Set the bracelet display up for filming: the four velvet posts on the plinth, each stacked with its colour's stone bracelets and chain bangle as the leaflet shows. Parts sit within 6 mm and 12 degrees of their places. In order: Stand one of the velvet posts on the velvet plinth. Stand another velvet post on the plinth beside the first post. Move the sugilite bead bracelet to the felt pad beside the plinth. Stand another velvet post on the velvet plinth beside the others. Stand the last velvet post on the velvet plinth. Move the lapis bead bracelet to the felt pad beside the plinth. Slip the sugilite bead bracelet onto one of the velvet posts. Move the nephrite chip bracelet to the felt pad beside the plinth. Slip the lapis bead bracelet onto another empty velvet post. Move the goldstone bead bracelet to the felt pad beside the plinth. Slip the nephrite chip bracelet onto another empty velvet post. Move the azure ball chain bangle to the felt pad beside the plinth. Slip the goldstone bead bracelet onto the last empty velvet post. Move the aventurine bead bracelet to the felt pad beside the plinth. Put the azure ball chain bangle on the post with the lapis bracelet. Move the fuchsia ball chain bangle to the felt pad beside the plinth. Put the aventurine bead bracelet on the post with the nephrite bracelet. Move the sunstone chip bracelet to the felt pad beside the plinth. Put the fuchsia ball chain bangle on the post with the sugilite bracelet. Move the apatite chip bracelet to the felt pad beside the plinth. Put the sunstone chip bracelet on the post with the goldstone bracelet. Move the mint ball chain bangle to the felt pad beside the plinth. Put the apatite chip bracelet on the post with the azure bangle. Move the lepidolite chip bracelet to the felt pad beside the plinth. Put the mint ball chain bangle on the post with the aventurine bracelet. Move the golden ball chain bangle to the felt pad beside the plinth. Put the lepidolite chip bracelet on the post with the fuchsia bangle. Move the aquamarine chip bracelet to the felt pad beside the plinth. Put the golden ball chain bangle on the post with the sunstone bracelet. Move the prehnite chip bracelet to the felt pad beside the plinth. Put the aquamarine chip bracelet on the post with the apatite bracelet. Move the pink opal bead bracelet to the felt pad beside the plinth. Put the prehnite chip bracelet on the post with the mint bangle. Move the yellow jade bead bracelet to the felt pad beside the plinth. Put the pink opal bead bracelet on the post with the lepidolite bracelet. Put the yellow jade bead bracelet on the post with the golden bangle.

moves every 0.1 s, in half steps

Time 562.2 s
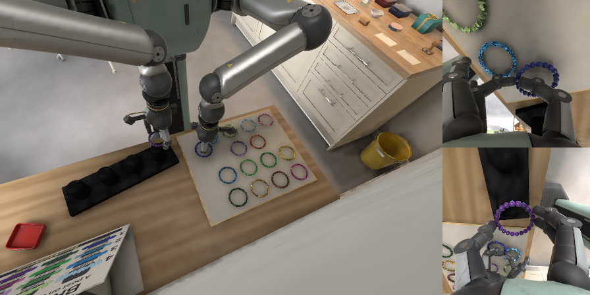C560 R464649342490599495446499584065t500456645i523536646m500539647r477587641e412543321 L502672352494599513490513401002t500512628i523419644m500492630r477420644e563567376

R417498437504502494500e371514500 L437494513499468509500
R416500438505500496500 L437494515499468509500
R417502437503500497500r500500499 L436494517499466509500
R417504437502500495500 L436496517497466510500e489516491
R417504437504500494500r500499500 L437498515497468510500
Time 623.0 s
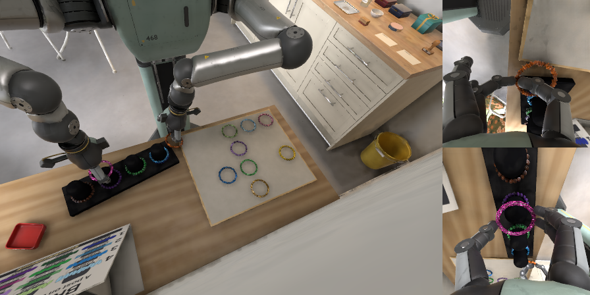C560 R425651311499600501446498584063t500459645i523537647m500540646r477577645e360555332 L469670359475597500544511411002t500512629i523421645m500492631r477421645e556578370

hold
R506498504 L506498504
hold
hold
hold
hold
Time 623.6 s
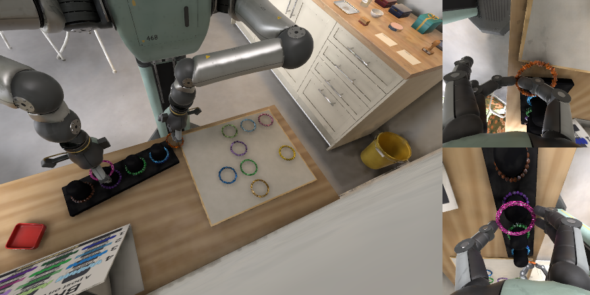C560 R425651311499600501446498584063t500459645i523537647m500540646r477577645e360555332 L469670359475597500544511411002t500512629i523421645m500492631r477421645e556578371

R499510503 L497520499
R499524503 L496538495t500490493i500501500m500515491
R499530503 L497530497t500496498m500506498
R501530502 L500510500t500501500i500499500m500501500
R501532504 L501502502i500499500m500500499
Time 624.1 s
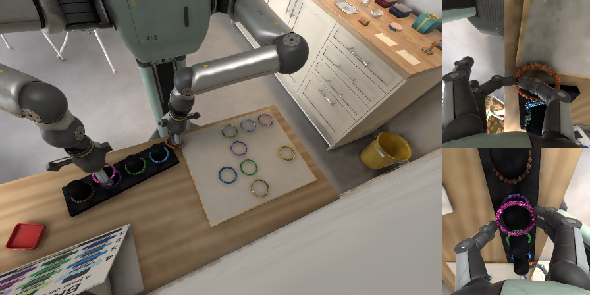C560 R425657311499600502446498584063t500459645i523537647m500540646r477577645e361558330 L469676358475597500543511411003t500512629i523422645m500491632r477421645e555582370

R501534504 Lt500502500m500499499
R501538502 Lt500502500
R501538502t500511499i500492499m500491499e501532489 Lt500504501m500497500
R499524503t500504500i500497500m500497500e500524494 Lt500507500i500492496m500492499r500492496
R499510504t500499500i500501500m500501500e503506497 Lt500505500i500486492r500486492
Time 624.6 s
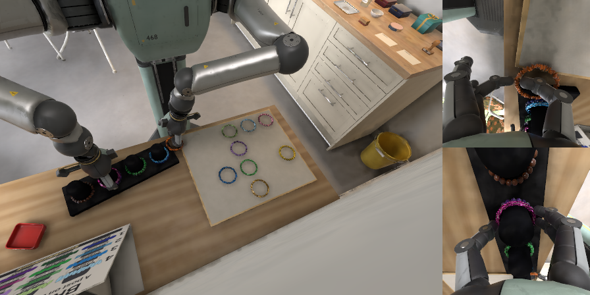C560 R425667311499600502446498584064t500458645i523537647m500540646r477577645e362563328 L469676358475597500544511411011t500516629i523420644m500487631r477420644e555582370

Re501504497 Lt500502500i500483489m500496500r500486492
Rt500499500i500501500m500501500 Li500485489r500487491
Rt500499500i500501500m500501500 Li500490492m500501500r500489492
R501498502t500497500i500503500m500503500r500502499 Li500494495r500492493
Rt500493500i500508500m500506500r500510495
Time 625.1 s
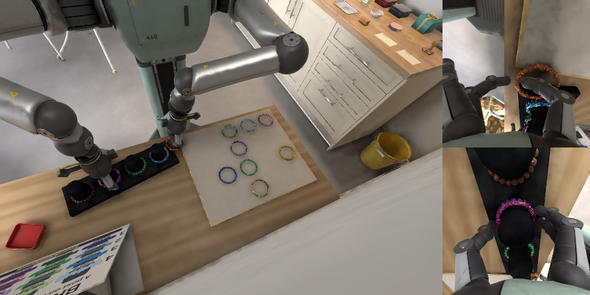C560 R425667311499600501446498584069t500456645i523540647m500543646r477577645e362564328 L469676358475597500544511411017t500518629i523400631m500484631r477400632e555582370

Rt500495500m500505500r500516491 Li500498498r500497498
Rt500497500m500502500r500514492
Rr500514491 L501496504
Rr500511492 L504478501
R501496504 L513464495500502500500
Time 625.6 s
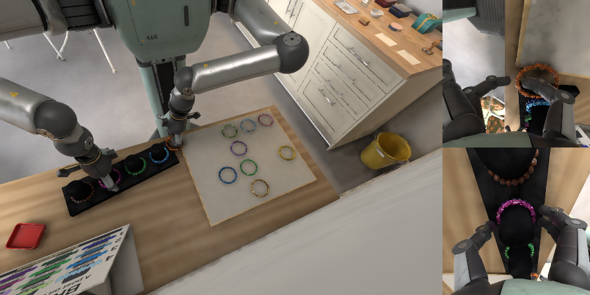C560 R425667311499600501446498584077t500452645i523547647m500547646r477599633e362564328 L469674358475597500543511411016t500518629i523398629m500484631r477397629e555581370

R510480509r500504497 L537470483501514497500
R522462520499500503500 L562484472502526493500
R548454536497500503500 L573494467504532492500
R571454554496500506500e571456474 L575498466504534492500
R581454565494500508500e595448470 L574498464503534490500
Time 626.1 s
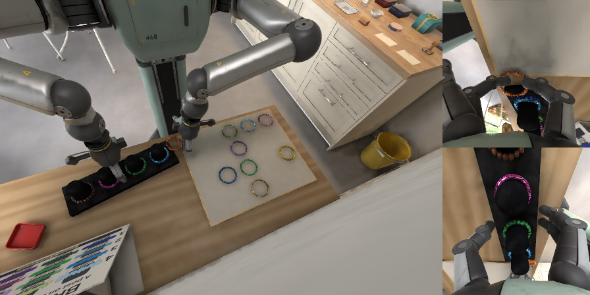C560 R434658318497600499446499584077t500451645i523547647m500547646r477603629e370557325 L484670350481598507522511403016t500518629i523398629m500484631r477398629e561573373

R580454568494500508500e605452475 L573498465501534491500
R583460569496500508500e611460477 L571496465501534491500
R585470568496500506500e623450490 L571496467501534489500
R585488568496500506500e635450500 L571496465499534490500
R583508569496500508500e643474504 L571496465499534490500
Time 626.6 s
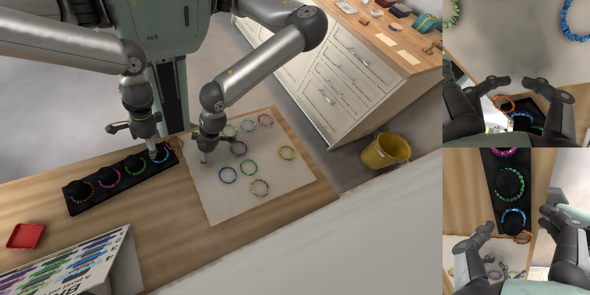C560 R456650336490599494446499584077t500451645i523547647m500547646r477602629e403544321 L504670340493599513492512401016t500518629i523398629m500484631r477398629e560566374

R581532565496500508500e642510502 L573498467499534490500
R576550561496500506500e635532505 L571498465499534490500
R562552551497500503500e613538510 L564498470497530491500
R545544540497498503500 L553498476497524492500
R525526523 L531498485499514496500
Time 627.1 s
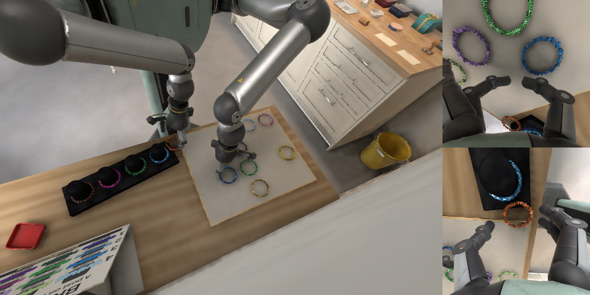C560 R475662351483598491446498584077t500451645i523547647m500547646r477602629e437550323 L522670331504599512465513407016t500518629i523398629m500484631r477398629e558561374

L509498495
R499500503 L500498500
L498498501499500498500
hold
hold
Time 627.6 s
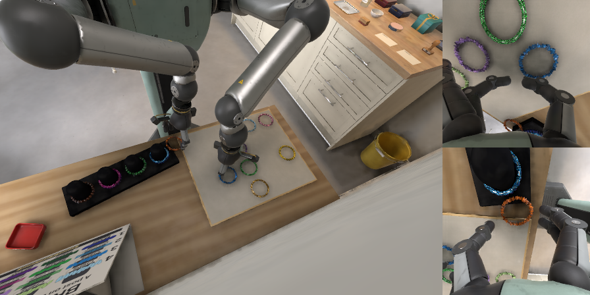C560 R476663352483598491446499584077t500451645i523547647m500547646r477602629e439551324 L524670330505599512462513408016t500518629i523398629m500484631r477398629e558561374

hold
hold
R498498501 L497498503
hold
R496500501
hold
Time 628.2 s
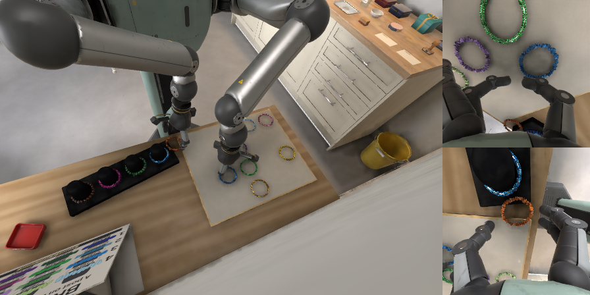C560 R476663352483598491446499584077t500451645i523547647m500547646r477602629e438551324 L524670330505599512463513408016t500518629i523398629m500484631r477398629e558561374

hold
hold
R496512501 L509510497
R492526503499500503500 L520522491
R492536503 L522532490
R494538502t500501500i500498500m500498500 L519536494t500498500m500502500
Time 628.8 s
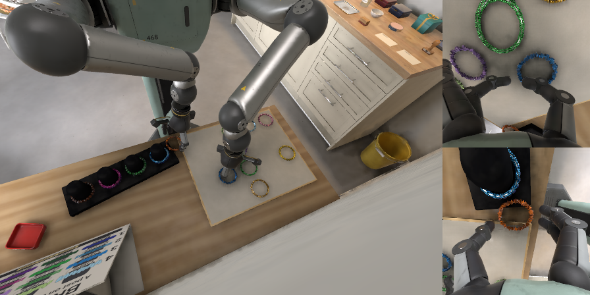C560 R475668352482598491446498584077t500451645i523547647m500547646r477602629e440555323 L527674329505599512463513408016t500518629i523398629m500484631r477398629e558564373

R496524501t500505500i500495500m500494500 L508524497t500495500m500505500
R496510501t500508500i500492500m500491500 L501510502
R499500503t500511500i500490500m500490500 Lt500496500m500505500
Rt500505500i500495500m500499500 Lt500497500m500505500
Rt500498500i500495500 Lt500497501m500505500
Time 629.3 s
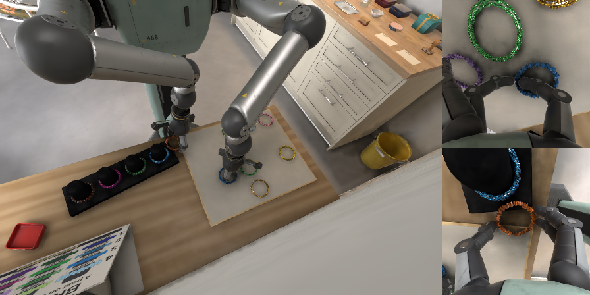C560 R474672352482598491446498584067t500457645i523539647m500542647r477602629e441557322 L528677328505599512462513408005t500513628i523398629m500490631r477398629e558566373

Rt500503500i500498500m500497500 Lt500502500m500501499
Rt500509499i500494499m500492499r500497502 Lt500499498i500502502m500505496r500502502
Rt500515498i500491499m500489499r500494505 Lt500498498i500503503m500506496r500505504
Rt500515498m500489499r500494505 Lt500496499i500504504m500506497
Rt500515498i500490499m500488499r500494505 Lt500496499i500506505m500507497r500504503
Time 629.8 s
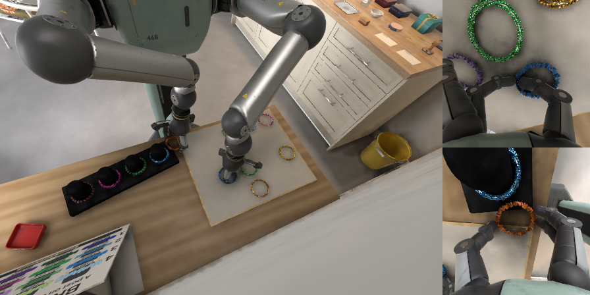C560 R474672352482598491446498584065t500457645i523537647m500541646r477598633e441557322 L528677328505599512462513408003t500513628i523400631m500492630r477402633e558566373

R499496503r500494505 L499496503r500505504
R501478504r500493505 L495484504t500495498m500508496r500506504
R503456503r500493504 L488472508500498500500t500494497i500504503m500509495r500506504e497478503
R495428498499502498500 L474472515501490502500
R482412489503502497500r500495503e437436502 L459480522501484504500t500493496i500504503m500510495r500503502
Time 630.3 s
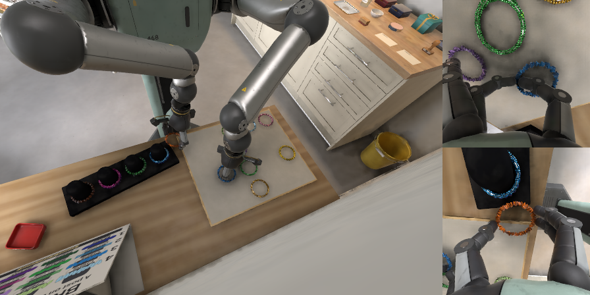C560 R474663351483598490446499584065t500458645i523537647m500541646r477587640e437551323 L526673329504599512465513407003t500513629i523407637m500492630r477409638e558563374

R461416473504500494500r500493504 L445488529502478506500t500492495m500511494r500503502
R442434459504500494500 L436492535501472508500i500502501m500512493r500504502
R427462447505500496500 L434492535501470508500t500491495i500502501m500513493r500503502
R421486440503500497500 L438492534501472508500t500490494i500502501m500513492r500503502
R416496438503500497500 L438494534501474508500i500504502m500514492r500503502
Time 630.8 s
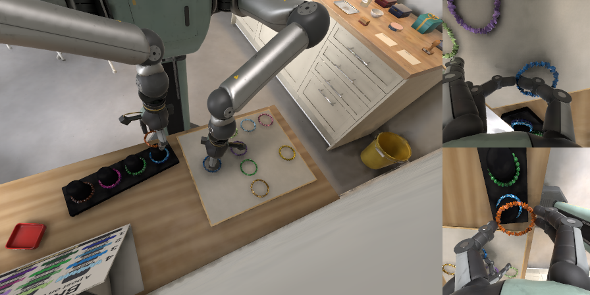C560 R461648341487599494446498584065t500458645i523537647m500541646r477581644e407542322 L511671337496599513486512402003t500513629i523410639m500492630r477413640e561566375

R416498440502500495500e378514508 L438492534501474508500t500489493i500504503m500515491r500503502
R416498440502500495500e381516517 L438494534501474508500i500505503m500516490r500503502
R419498441503500497500e389524521 L440496535501474508500
R420500439503500497500e396530525 L440496535499474509500t500488492i500502501m500517489r500503501
R420500439503502497500e405530530 L440498535498474507500i500502501m500518488
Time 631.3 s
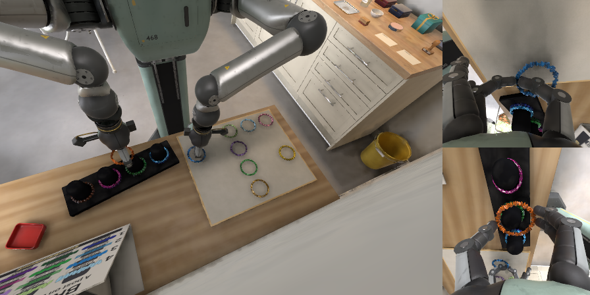C560 R436648322493600498446498584065t500458645i523537647m500541646r477581644e374548327 L492670347485598510512512401002t500512629i523416643m500492630r477418643e562570374

R417502437502502495500e410534535 L438498536498472507500t500487491i500502501r500503501
R416504440502500495500e423534535 L438500536499472509500
R419504441 L440500535496474508500i500503501r500502501
R423504442501500497500 L446500533496476508500
R432504449503500497500 L451498531498478507500i500503501r500502501
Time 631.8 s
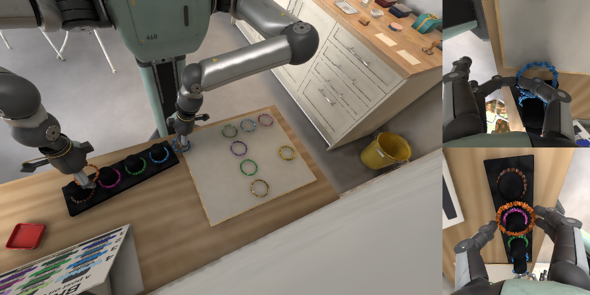C560 R414650304498600501446498584065t500458645i523537647m500541646r477581644e353558336 L475670355477597502536511407002t500512629i523420644m500492630r477421644e559576372

R447502461501500497500 L460498526498482505500
R471498476 L474498517499490503500
R489498493 L490500508
L499500504
hold
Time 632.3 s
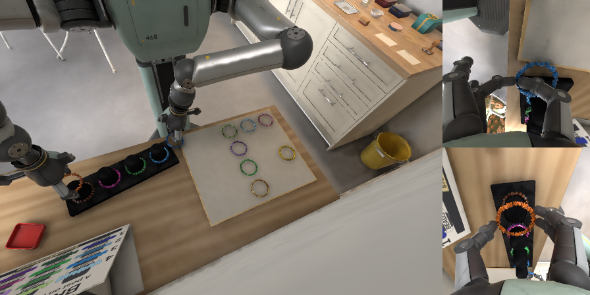C560 R406650298499600501446499584065t500458645i523537647m500541646r477581644e349561339 L469670359475597500543511411002t500512629i523421645m500492630r477422645e557578371

hold
hold
hold
hold
R503496503
L503498503
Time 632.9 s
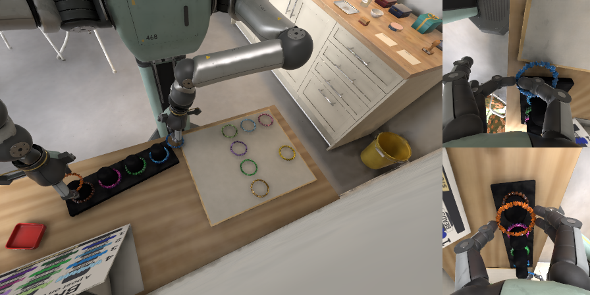C560 R406650299499600501446499584065t500458645i523537647m500541646r477581644e349561339 L469670359475597500543511411002t500512629i523421645m500492630r477422645e557579371

hold
hold
hold
R499512503 L498520501
R498524501 L496538499t500490493m500514492
R500530500 L496530501t500496498m500505498e489518493
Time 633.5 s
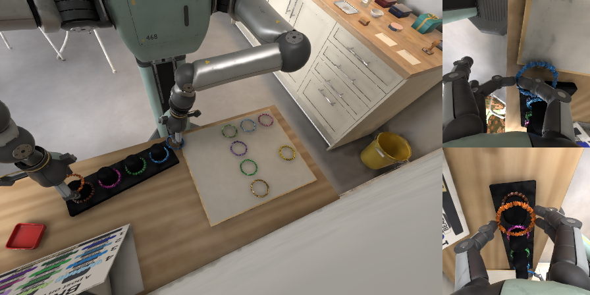C560 R406653298499600501446499584065t500458645i523537647m500541646r477581644e349561338 L469674359475597500543511410002t500512629i523421645m500492630r477422645e556582370

R501530502 L500512500t500501500m500500501e494498496
R499532504 L503502501498498501500m500500499e500498500
R501534504 Lt500502500m500499499e500504500
R503536503e507520489 L501498504500500500500t500502500m500499499
R501538504t500511499i500492499m500491499r500499500 Lt500504500m500497499
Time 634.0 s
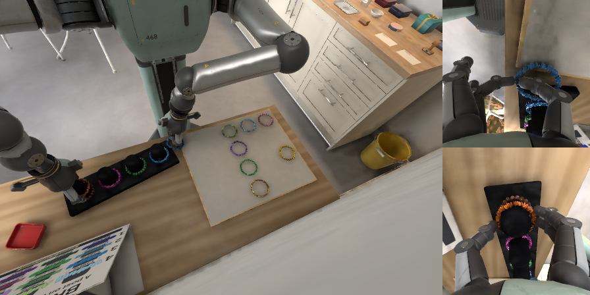C560 R406663298499600501446498584065t500458645i523537647m500541646r477581644e351565336 L469676359475597499544511411006t500514629i523421645m500490631r477422645e555581370

R499526503t500504500i500497500m500497500 Lt500507500i500492496m500493500r500492496
R501508502t500499500i500501500m500501500r500501500 Lt500505500i500484491m500494500r500486492
Rr500501500 Lt500502500i500484490r500486492
R501498504t500499500i500501500m500501500 Lt500499500i500486490r500487491
Rt500499500i500501500m500501500 Li500490493r500490492
